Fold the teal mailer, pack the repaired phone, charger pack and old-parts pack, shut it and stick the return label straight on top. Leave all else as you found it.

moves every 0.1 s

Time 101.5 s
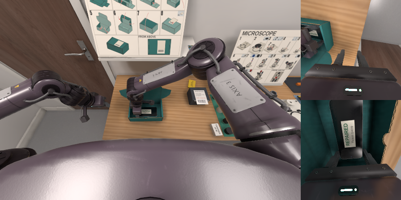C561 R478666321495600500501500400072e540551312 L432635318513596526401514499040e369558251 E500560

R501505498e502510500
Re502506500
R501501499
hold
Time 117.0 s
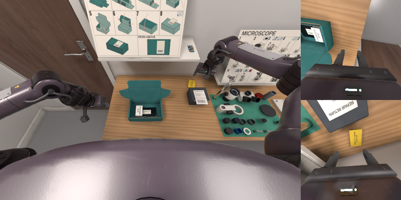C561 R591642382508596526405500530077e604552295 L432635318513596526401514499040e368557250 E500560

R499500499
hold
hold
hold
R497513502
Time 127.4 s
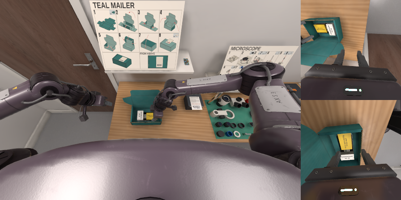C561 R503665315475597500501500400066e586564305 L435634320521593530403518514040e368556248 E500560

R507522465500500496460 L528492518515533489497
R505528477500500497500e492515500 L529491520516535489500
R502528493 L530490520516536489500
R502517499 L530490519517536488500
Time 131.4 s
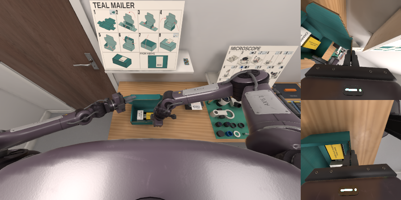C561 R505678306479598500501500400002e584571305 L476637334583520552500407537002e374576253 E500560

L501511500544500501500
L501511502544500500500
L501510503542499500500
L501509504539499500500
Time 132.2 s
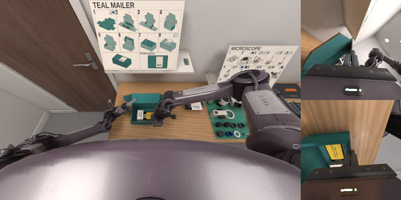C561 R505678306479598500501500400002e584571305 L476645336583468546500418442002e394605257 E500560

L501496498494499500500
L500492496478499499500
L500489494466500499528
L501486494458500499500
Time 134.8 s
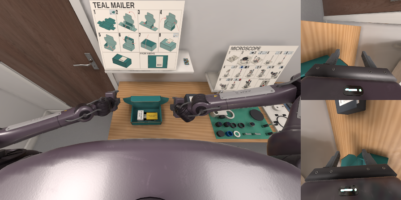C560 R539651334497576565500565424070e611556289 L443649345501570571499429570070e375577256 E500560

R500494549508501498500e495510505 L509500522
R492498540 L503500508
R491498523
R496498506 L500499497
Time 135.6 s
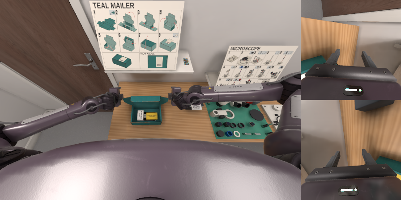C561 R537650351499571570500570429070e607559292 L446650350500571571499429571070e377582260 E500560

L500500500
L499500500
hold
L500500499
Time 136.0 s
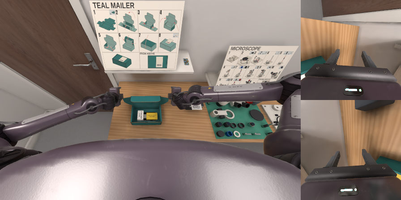C561 R537650351499571570500570429070e607559292 L445650351500571571499429571070e378582260 E500560

hold
hold
R493500498 L510499498
R487500497 L518499497
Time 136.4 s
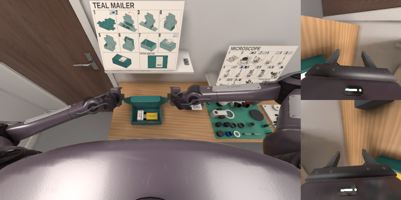C561 R536650351499571570500570429070e607560292 L447650351500571571499429571070e378583261 E500560

R489499497 L514499498
R494499498 L507499499
R495499496 L505499497
R495499494 L505499494
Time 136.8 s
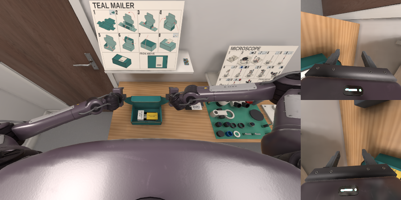C561 R533650350500571570501570429070e605562293 L450650350499571571500429571070e380585262 E500560

R495499492 L506499491
R494499489 L506499489
R493499487 L507499487
R493499486 L508499485
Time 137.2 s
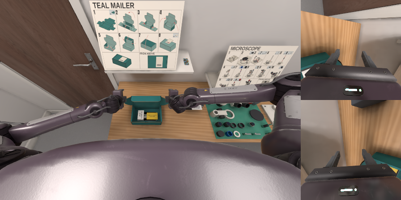C561 R532650345500571570502570429070e605562293 L451650346499571571501429571070e379584261 E500560

R492499485 L510499484
R490499485500499502500e496501503 L512499485500501498500
R485501485498492506500e500486503 L516501486498509494500
R480503487496484510500e510484494 L520502488496516490500
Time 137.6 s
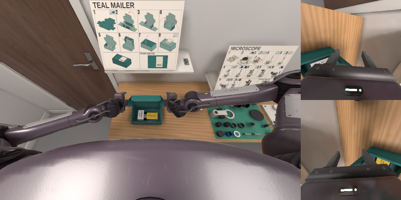C561 R528650340493572569503569428070e605560294 L456650340506572570502430572070e378583259 E500560

R478502489494481512500e519496483 L523503489494519488500
R478501492492480513500e520505479 L524502491492520487500
R480497495492482513500e514504483 L521497494492518487500
R483492498494485512500e508499490 L517493497493515489500
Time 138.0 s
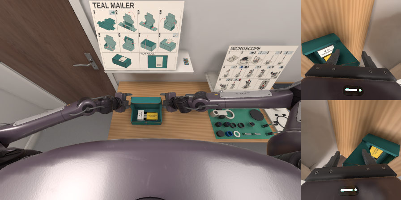C561 R518651337459574553513562423070e612561286 L466650337541574554512437577070e375579258 E500560

R489494498496491507500e503498497 L510495498496509493500
L504497499
R499499499500500501500
hold
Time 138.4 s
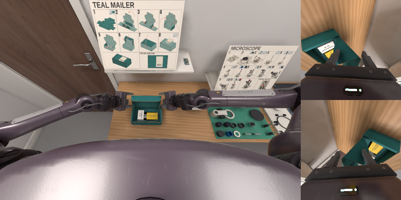C561 R516649337453574549515561422070e613559285 L468649337546573550514439578070e375578259 E500560

hold
R501500494504502500500 L502501496504501500500
R501501489509502500500 L503501493509502500500
R500502487515501501500e505521487 L503501490515502499500
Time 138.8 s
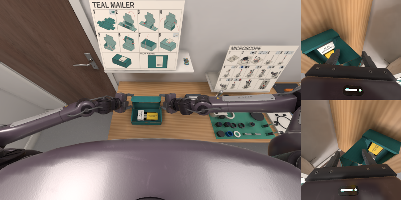C561 R516649335454570554514566426070e614561283 L468649335547570553515434574070e375578256 E500560

R499503486521501501500e502535484 L502503488521501499500
R500505484522501500500e497542484 L500505485523500500500
R501508482521500499500e492543485 L499507482521499500500
R501511480518500499500e488540488 L500510481518499500500
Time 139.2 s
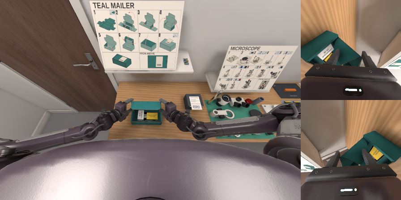C560 R516652328454548575513587453071e614578276 L468652329548547574515413547071e374581250 E500560

R500514478515501500500e486537489 L500513479515500500500
R500515478511501500500e488532487 L499515478511501502500
R500516480507500499500e491524489 L499515480506501504500
R499514484 L499514484503502505500
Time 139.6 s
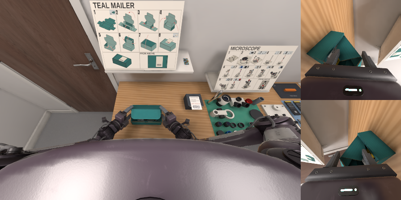C560 R516658319455536581513593466071e609591271 L468658320548538579519408533070e377587246 E500560

R499512487 L499512487501503507500
R499508492 L499511489
L499510491500500502500
L500506494
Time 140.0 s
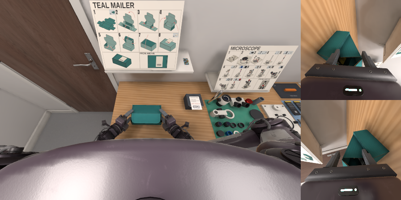C560 R516661317455537581514593466070e608594270 L467662316547540579525409532070e378588244 E500560

hold
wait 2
L500502498
R504494499499500501500
R513484498497501501500
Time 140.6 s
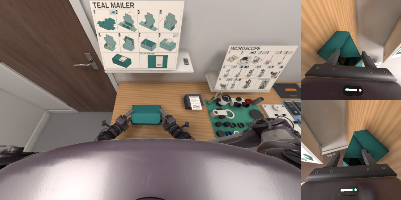C560 R517660317455537581513593465070e609593270 L467662316547540579524408532070e378588244 E500560

R514477495489504501505
R504474491475508502500
R496477489470510502511e516467502
R494485491478507500500e508475508
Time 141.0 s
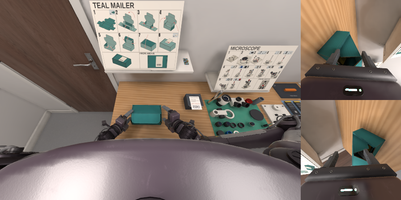C560 R519651314460556573507581442081e617580268 L467662316547540579524408532070e378588244 E500560

R494492494486504500500e504484507
R494494495489503500500
R494494495489502500500
R494494495489502500500
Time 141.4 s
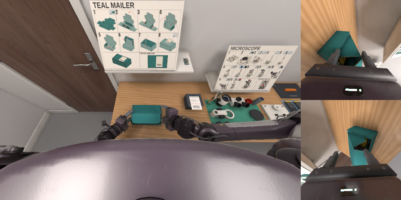C560 R516646311465572559502564423081e619574270 L467662316547540579524408532070e378588244 E500560

R495494495489503500500
R492497496488503500507e490500520
R489500499488502499500e480503532
R487502501488501498500e473502538
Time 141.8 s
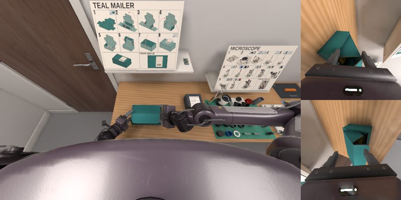C560 R513645311467581548499551414081e614573279 L467662316547540579524408532070e378588244 E500560

R486502501487501498500e471500537
R486502500487501498500e471498533
R486501500487501498500
R484501500486500498508
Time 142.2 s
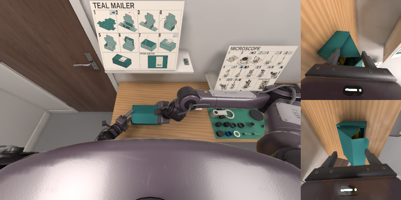C560 R506645312470590532499534406088e602573292 L467662316547540579524408532070e378589244 E500560

R470503502477500497500
R456504505468501495500e437493541
R457508504474502496500e441491532
R468513501486501498500
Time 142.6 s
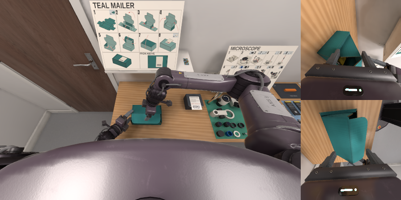C561 R491648314475597497498496400096e580571306 L467662316547540579524408532070e378588243 E500560

R484511498
R497504498499500500500
R502500498
hold
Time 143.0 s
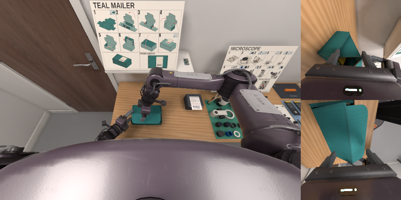C560 R486651313476597492498491400096e575573308 L467662316547540579524408532070e378589244 E500560

hold
R501509500
R501518500
R502519501
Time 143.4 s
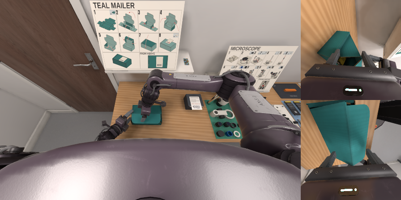C560 R486655314476597492498491400096e574575307 L467662316547540579524408532070e378589244 E500560

R501515503500500501496
R501514503501500500500
R501513505504500500484
R501511505510500500500
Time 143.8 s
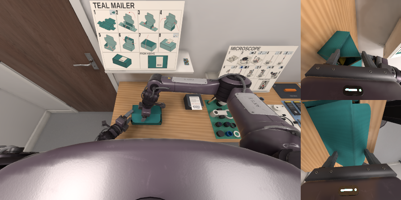C560 R486661316476597494498493400081e574577307 L467662316547540579524408532070e378588244 E500560

R501508506514500500486
R501506506514500500500
R501504504513500500500
R501502504509500500500
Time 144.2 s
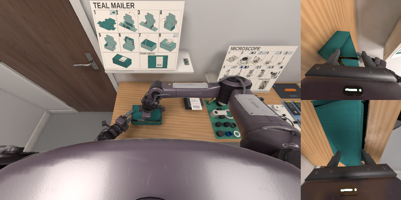C560 R486664318476596514498514401067e575579306 L467662316547540579524408532070e378588244 E500560

R501501503
R501502501500500500500
R501503498499500500500
R501504496497500500503
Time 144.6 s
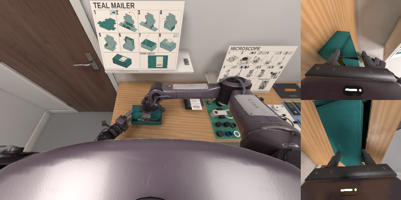C560 R486665318476596515498515401067e575579305 L467662316547540579524408532070e378589244 E500560

R501505495495500500504
R501507493493500500500
R501508492491500500509e496501501
R501509492489500500500
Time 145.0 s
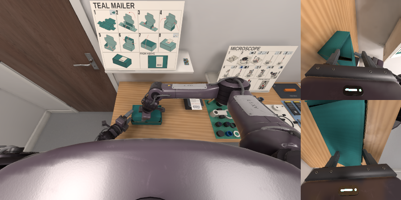C560 R486667316476597507498507400076e574580306 L467662316547540579524408532070e378588244 E500560

R501509494488500500500
R501507495491500500500
hold
hold
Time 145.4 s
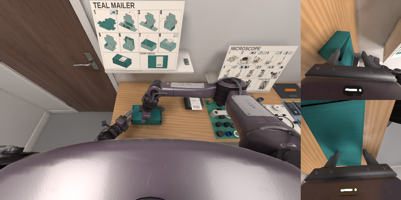C560 R486669315476597497498496400076e573580305 L467662316547540579524409532070e378588244 E500560

R501498496499500500512
R501495494 L501500499499500500487
R501489495 L499489499495499501500
R502484496 L499479499489497501469
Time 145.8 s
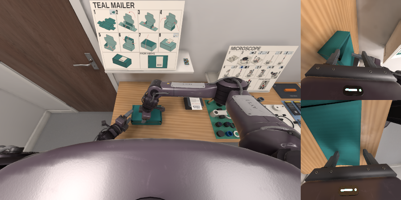C561 R486667314476597496498495400076e574580305 L467660315546543577525410536065e377586243 E500560

R509484495500500500503 L504483500481494501500
R517485493 L511494498474492502500e497490515
R521486494500500500478 L514498497473492503484e500495521
R523490496502500500500 L512499497477493503500e503498523
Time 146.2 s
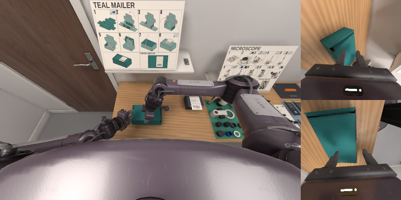C560 R492660312476597496498496400067e580576305 L470656315537569562521428567025e375581249 E500560

R524493496505500500500 L509500497481494502500
R524494496506501499500 L508501496482494502500
R523494496506501499500 L507501496482494502500
R525496497507501499493 L508501496482495502485
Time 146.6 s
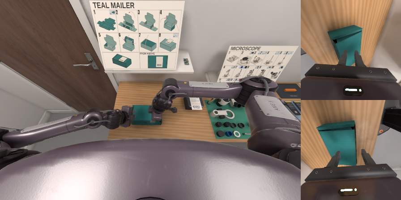C561 R502657310477597505497504400066e591574300 L474656314530585544516450585023e379584259 E500560

R529500500510501498500e524493487 L510501496480494502500e528517542
R532503501514501498500e526494484 L511501495477493502500e533509550
R533503502515501498500 L511501495476493503500e533501551
R533503501515502498493 L510503495479494503495e528496541
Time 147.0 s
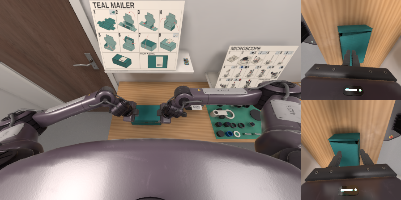C561 R516658311480595523496523403059e602572293 L478656313524595518508480598005e391589277 E500560

R531503500514502498500 L508507495486496502500e519496526
R529503500514501498500e529500467 L506510495490497501500e514500514
R528502500514501497500e529500461 L505510496492497501500e512501512
R527502500513502498492 L504509498494498501500e509499510
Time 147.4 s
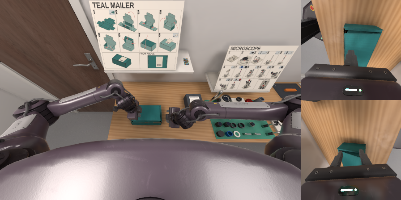C561 R527659311483590541495541409052e615571278 L480660312521598504503496600000e397588285 E500560

R525502501512502498500 L502508499e504498506
R523501502512501498500 L500507499e501499502
R521500502512501499500e509499482 L499506500e500498501
R522500502512501499500e506506483 L499506499e500497502
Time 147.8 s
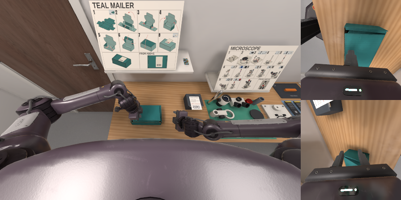C561 R540660312488580558494558419044e621569267 L481664312521598500502500600000e398587287 E500560

R524501501512501498493e503509485 L499506499e500498502
R530501502515502498500e502513483 L499508499
R538501503519502497500e502515480 L500510499
R543501502521502496493e500516480 L500511498
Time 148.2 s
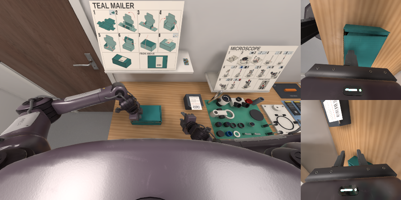C561 R554661313492566574495574433037e623574259 L481668312521598500502500600000e398587287 E500560

R550501502525503496500e500517477 L500511499
R557501503528504496494e497521476 L500511500
R557506506528504496500e492527479 L500509500
R548512511524503496500e487532483 L500505500
